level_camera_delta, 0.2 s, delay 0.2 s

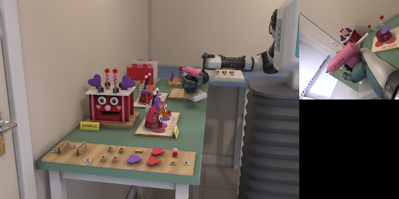R 186 313 1376, 1 9 -100, -100 6 0, 1, tips 15 19 124, 20 34 105, 5 37 103, -8 25 74, -17 24 82. Base. Camera 434, 0 27 96, 100 0 0

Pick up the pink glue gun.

R441463587522529458500t500499499i500500500m500500500r499502496l505499495 B500500500
